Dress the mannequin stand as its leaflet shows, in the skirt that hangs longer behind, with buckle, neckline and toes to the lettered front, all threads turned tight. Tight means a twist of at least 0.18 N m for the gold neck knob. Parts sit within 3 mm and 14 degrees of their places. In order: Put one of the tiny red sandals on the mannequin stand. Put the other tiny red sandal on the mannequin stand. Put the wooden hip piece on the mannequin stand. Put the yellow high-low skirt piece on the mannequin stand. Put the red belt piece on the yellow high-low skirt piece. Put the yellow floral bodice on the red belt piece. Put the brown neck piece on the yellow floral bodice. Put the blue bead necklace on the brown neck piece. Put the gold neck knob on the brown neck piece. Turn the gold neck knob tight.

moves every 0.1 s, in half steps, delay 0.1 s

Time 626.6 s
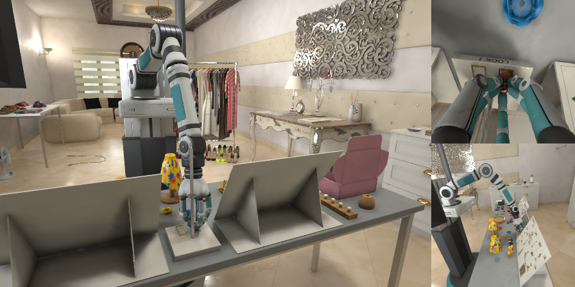C514 R483611432503598480589488457020t500485648i517502649m510514646r486517647l488494646e454462490

hold
hold
Rt500504499i493498498m498497499r503497499l502503499
Rt500499500i500500501m500499500r500500501l500499500
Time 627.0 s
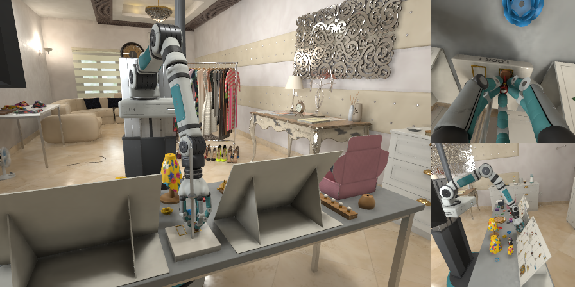C514 R483611432503598480589488457020t500485648i517502648m510514646r486517647l488495646e454462490

Ri501500500m500501500
Rm501501500r500500499l499500500
Rt500498500i502499500r500501499
Ri503499500m501501499l498500499
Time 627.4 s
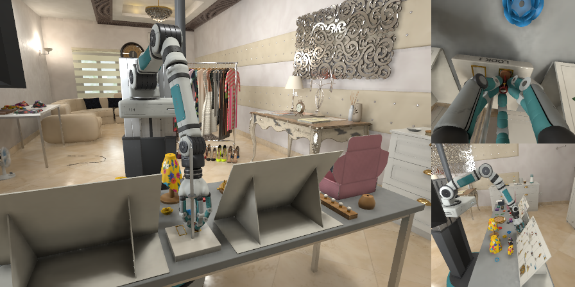C514 R483611432503598480589488457022t500484647i517502648m510515647r485518648l486494646e454462490

Rt500494500i506497500m503504499r497505499l495499499
Rt500489499i512492499m505506500r496506499l491498500
Rt500488499i512491499r497505500l492499501
Rt500493499i510491499m502502500r499502500
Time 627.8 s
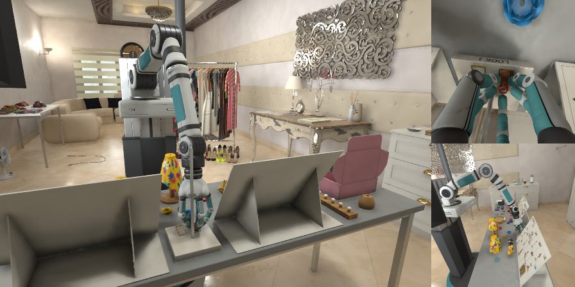C514 R483611432503598480589488457035t500476647i522498646m514519646r483522646l480492646e454462490

Rt500501500i506492500r501500500
Ri504493501m500499500r502498500
Ri502494501r502498500
Ri500495502r502498500
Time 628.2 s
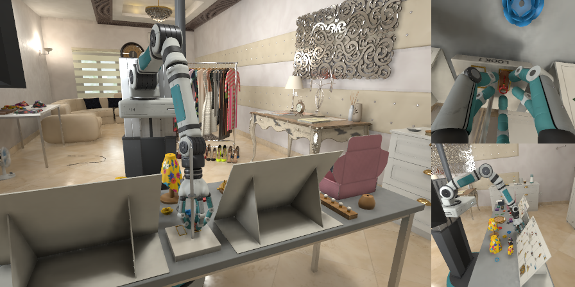C514 R483611432503598480589488457036t500475646i527491645m515520646r483523647l477492646e454462490

Rr502498500
Ri499497502
R497490503i498497502
R495472507i498497502
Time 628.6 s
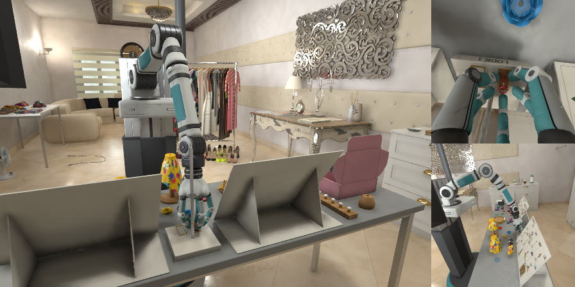C514 R483611432503598480589488457034t500475646i527491646m515520646r485521647l477492646e454462490

R490458520i497501501
R481456538i498504499
R479464543i498504499
R482474534
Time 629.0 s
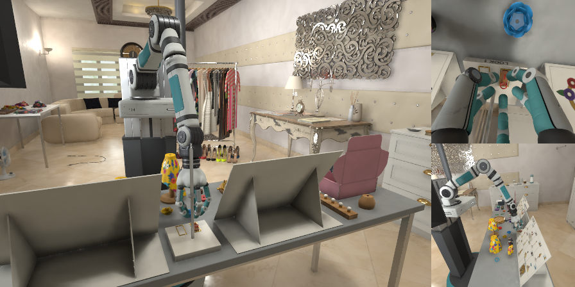C514 R480603438503598479589488457034t500475646i524491647m515520646r485520647l477492646e453454493

R488484521
hold
R497498503501500498500
hold
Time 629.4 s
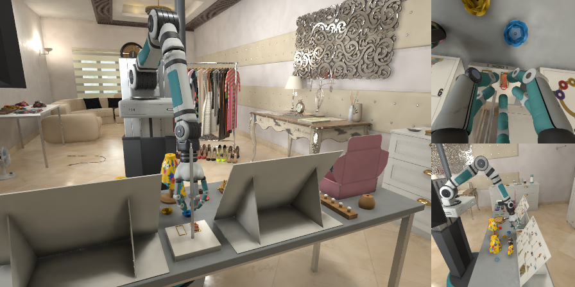C514 R478601441504598479589488457034t500475646i523492647m515520646r485520647l477492646e451449495

hold
hold
R483490511501494503500i501500500l499500500
R466480521503488503500
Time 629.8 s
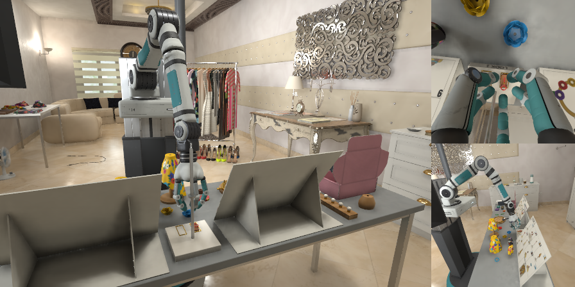C514 R478601442504598480590488457034t500475646i523492647m515520646r485520647l477492646e451449495

R446468533505482504500
R432462542505476504500
R424458546507474505500
R421456549507474505500
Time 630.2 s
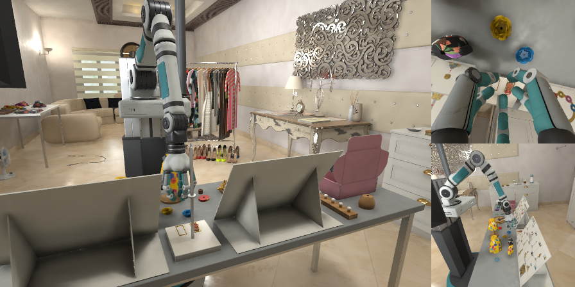C514 R466594450504599484595492471034t500475646i524492647m515520646r485520647l476492646e445441498

R420458550507474505500
R419462552507474505500
R419468554507476505500
R420474557507480505500
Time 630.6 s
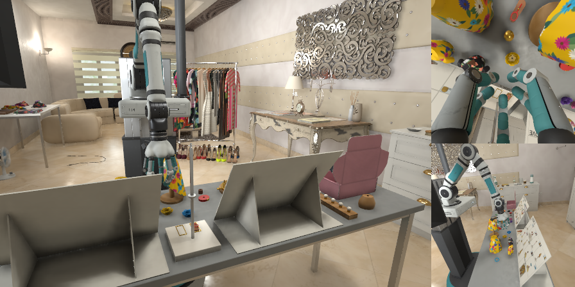C514 R448585461503599489599496490034t500475646i524492647m515520646r485520647l476492646e434430504

R421480559507482505500
R421488564507482505500
R426500568507486505500
R434514569506488502500
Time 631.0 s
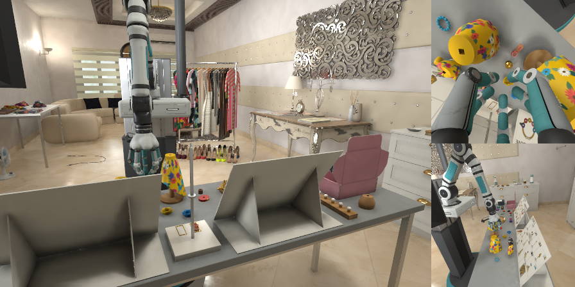C514 R431582474501600494600499504034t500475646i524492647m515520646r485520647l476492646e424423509

R456542564506492502500
R479566560504494501500
R497576551
R506570539501498498500
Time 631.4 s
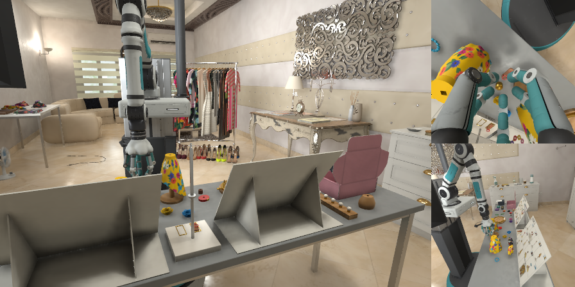C514 R424593488500600497600500510034t500475646i524492647m515520646r485520647l476492646e421427503

R507550526
R504530517499498497500
R501514509
hold
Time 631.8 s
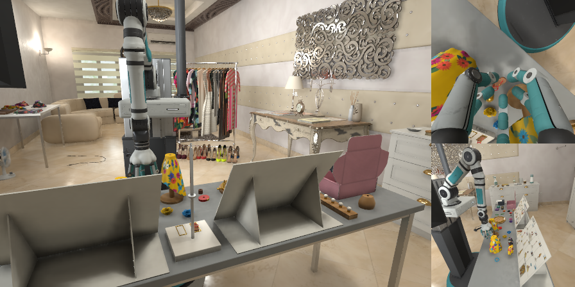C514 R426603493502600497599498511034t500475646i524492647m515520646r485520647l476492646e424438493

hold
hold
R499516502500502500500
R500534500
R500546500500502500500
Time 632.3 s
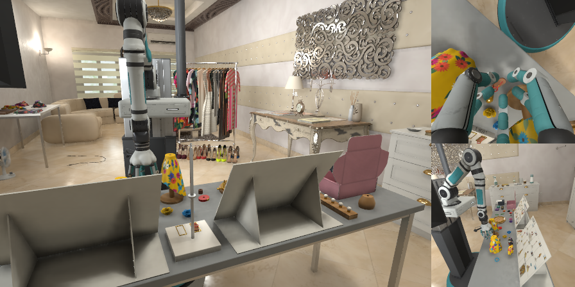C514 R426603493502600497599498511034t500475646i524492647m515520646r485520647l476492646e425440491

R500546500500502500500
R499538502
R499526502
R499518502
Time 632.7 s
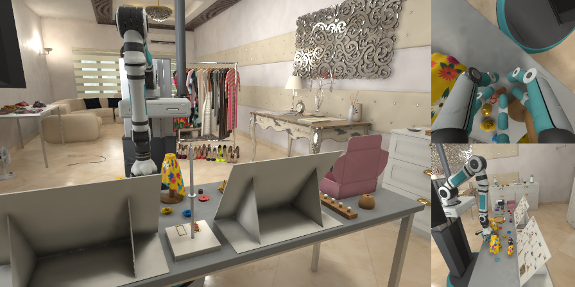C514 R426614493502600498600498509034t500475646i524492647m515520646r485520647l476492646e426450485

R497512501
R489506506
R480504514
R475502516
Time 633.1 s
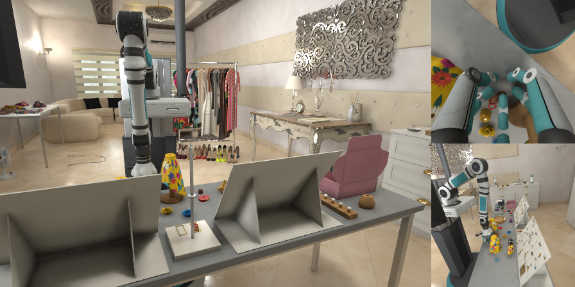C514 R425617493502600497600498509033t500475646i524492647m515520646r486520646l476492646e426453483

R475502516r499501501
R475502516
R476502518r499501502
R476502518r499501502
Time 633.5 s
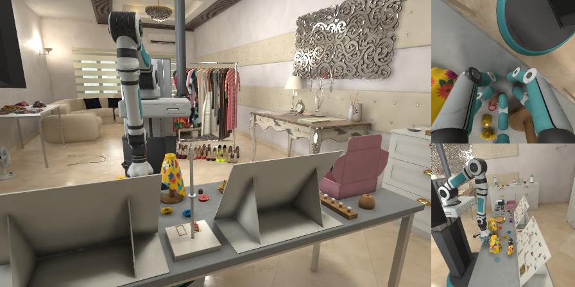C514 R420617496502600497600498509033t500475646i524492647m515520646r486520646l476492646e420454482

R475502516r499501502
R477500515
R480498514r500500499
R488498508r501499499
